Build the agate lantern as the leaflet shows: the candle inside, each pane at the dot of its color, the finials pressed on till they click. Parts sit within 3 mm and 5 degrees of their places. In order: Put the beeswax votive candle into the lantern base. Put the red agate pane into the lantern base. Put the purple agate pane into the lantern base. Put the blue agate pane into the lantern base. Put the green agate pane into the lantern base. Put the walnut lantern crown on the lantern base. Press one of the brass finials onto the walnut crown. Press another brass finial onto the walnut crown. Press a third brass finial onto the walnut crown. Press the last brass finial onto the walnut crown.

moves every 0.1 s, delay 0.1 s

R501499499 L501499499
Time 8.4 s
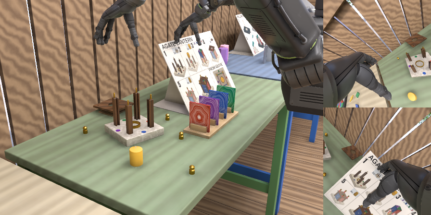C521 R523555577500600500411500546081t513490603i518589604m503590605r489590602l476588586e616513592 L471535470500600500589500454081t513510603i518411604m503410605r489410602l476412586e528490393

hold
Ri501500500r500491501l500498501
Rm501500500r500464495l502480506
Ri502500500m502500500r502446473l505455497
Rr502457456l506448473
Rr502480463l503468461
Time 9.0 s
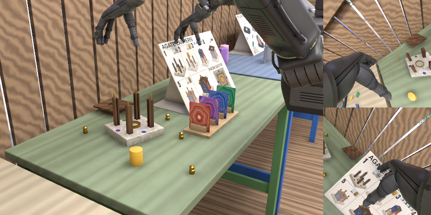C521 R523555577500600500411500546081t513490603i519589604m504590605r489553596l478566591e616513592 L470535470500600500589500455081t513510603i518411604m503410605r489410602l476412586e528490393

Rl501489471
Rl500500486
Ri500499500r500500495l501500495
R498502492t500506501i500491501m500494500 L505498493
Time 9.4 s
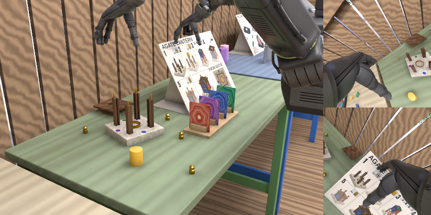C521 R523555577500600500411500546081t513489603i520589604m505590605r491533559l482532553e616513592 L470535470500600500589500454081t513510603i518411604m503410605r489410602l476412586e528490393

R494506480500499500500t500511501i500486501m500488500 L511494482500501500500
R488510466500496500500t500511501i500486501m500488500 L517490469500503500500
R484512455500492500500t500512500i500495500m500488500 L522486458500505500500
R481515448500488500500t500505500i500496500m500495500 L524485452500506500500
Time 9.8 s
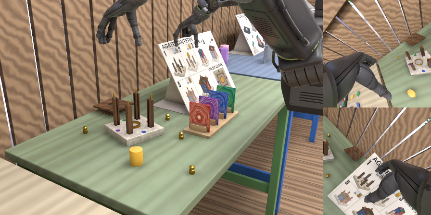C521 R521557572500600500410500544066t513499605i520576606m505579605r491533555l482532550e612512591 L473534466500600500589500453081t513510603i518411604m503410605r489410602l476412586e530492387

R480516444500486501500t500505500m500495500e464495488 L525485451500506500500
R480517444500484501500t500509500i500495500m500496500l500500499e463495486 L524486455499505499500e520525465
R480517444500483500500t500502500i500499500m500498500 L522487462499504499500e522516473
R480517444499483500500t500508500i500496500m500496500 L516491474e519506483
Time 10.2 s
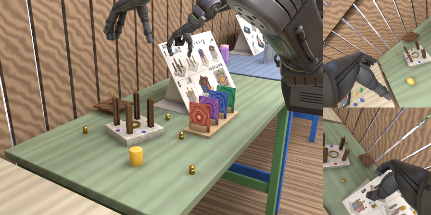C521 R514562553500600501405500530052t513507605i520571606m505572605r491533555l482532550e600510587 L481529449499600501585501448081t513510603i518411604m503410605r489410602l476412586e537502372

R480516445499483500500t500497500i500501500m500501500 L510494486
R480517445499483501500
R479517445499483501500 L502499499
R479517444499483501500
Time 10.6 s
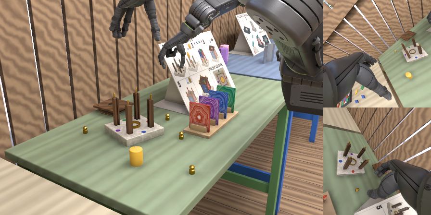C521 R506569534501600501400501510049t513509605i520570606m505571605r491533555l482532550e586511580 L485527442500600500584500446081t513510603i518411604m503410605r489410602l476412586e542504367

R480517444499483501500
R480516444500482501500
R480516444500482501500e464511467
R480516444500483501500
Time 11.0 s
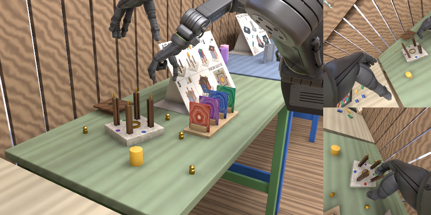C521 R499575514501600500401501489052t513507605i520571606m505572605r491533555l482532550e572514571 L485527442500600500584500446081t513510603i518411604m503410605r489410602l476412586e542504367

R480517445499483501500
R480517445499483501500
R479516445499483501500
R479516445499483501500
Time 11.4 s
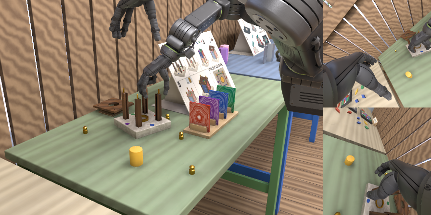C521 R491581494501600501405501469052t513507605i520571606m505572605r491533555l482532550e560519558 L485527442500600500584500446081t513510603i518411604m503410605r489410602l476412586e542504368

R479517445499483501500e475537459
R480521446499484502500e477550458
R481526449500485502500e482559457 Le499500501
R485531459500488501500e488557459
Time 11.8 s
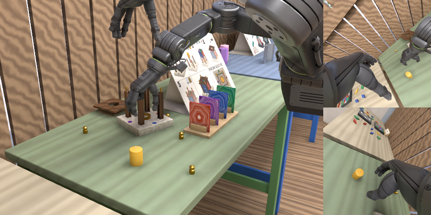C521 R484587474501600500414501450052t513507605i520571606m505572605r491533555l482532550e551531544 L485527442500600500584500446081t513510603i518411604m503410605r489410602l476412586e542504368

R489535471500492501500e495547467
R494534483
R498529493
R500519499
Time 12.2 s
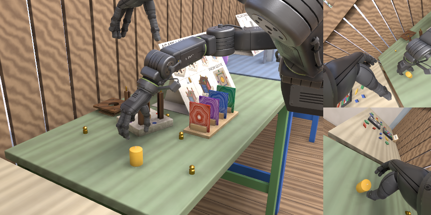C521 R479599462501600500420501440052t513507605i520571606m505572605r491533555l482532550e548547531 L485527442500600500584500446081t513510603i518411604m503410605r489410602l476412586e542504368

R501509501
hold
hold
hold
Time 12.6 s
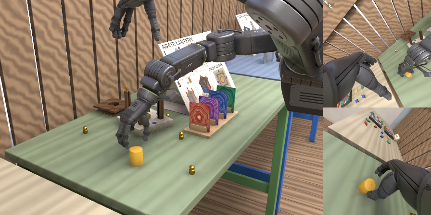C521 R479604462500600500420500440052t513507605i520571606m505572605r491533555l482532550e548550530 L485527442500600500584500446081t513510603i518411604m503410605r489410602l476412586e542504368

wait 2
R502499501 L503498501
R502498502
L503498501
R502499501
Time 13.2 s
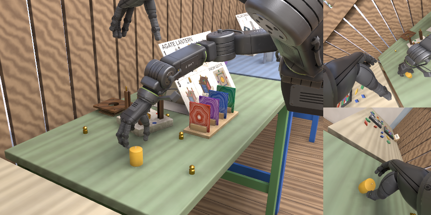C521 R479604462500600500420500440052t513507605i520571606m505572605r491533555l482532550e548550530 L485526442500600500584500446081t513510603i518411604m503410605r489410602l476412586e542504368

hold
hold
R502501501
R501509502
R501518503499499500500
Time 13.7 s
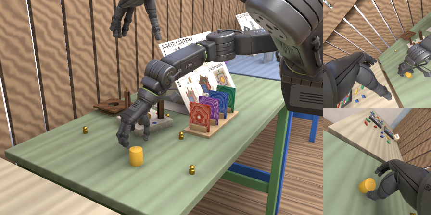C521 R479604462500600500420500440052t513507605i520571606m505572605r491533555l482532550e548550531 L485526442500600500584500446081t513510603i518411604m503410605r489410602l476412586e542504368

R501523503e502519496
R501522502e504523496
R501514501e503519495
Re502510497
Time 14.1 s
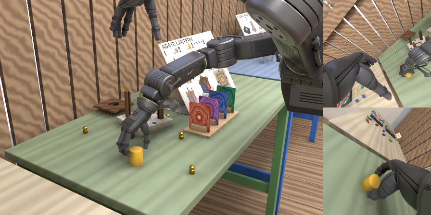C521 R479612463500600499420500439052t513507605i520571606m505572605r491533555l482532550e549556530 L485526442500600500584500446081t513510603i518411604m503410605r489410602l476412586e542504368

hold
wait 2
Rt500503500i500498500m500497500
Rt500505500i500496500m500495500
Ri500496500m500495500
